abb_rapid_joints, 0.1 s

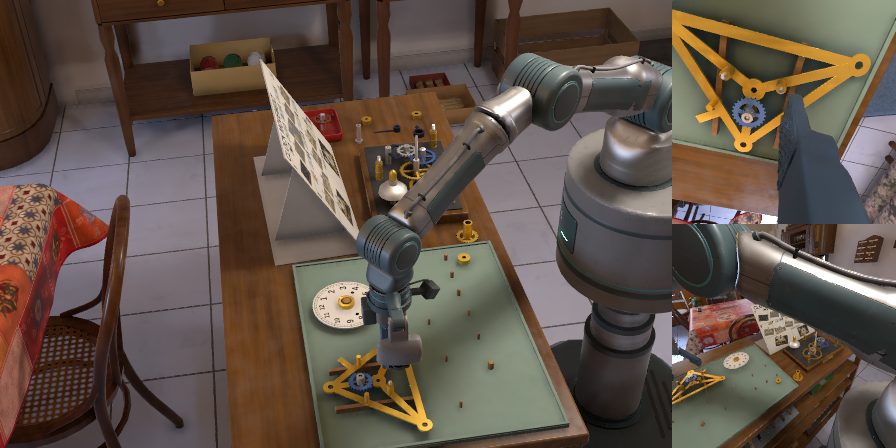R joints -45 61 53 0 67 38, 550 518 111, -1 -1 -100, -13 99 -1, 85. Torso joints 165. Base. Camera 554 1607 1242, 5 -79 -61, -100 -3 -5
MoveAbsJ [-45.0,60.7,52.8,-0.3,67.1,37.7], vmax, fine, tool0;
g_MoveTo 84.7;
Set_torso [164.8];
Set_base [0.0,0.0,0.0];

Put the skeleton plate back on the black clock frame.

MoveAbsJ [-45.4,62.5,51.8,-0.3,65.6,35.9], vmax, fine, tool0;
Set_base [0.0,0.1,0.0];
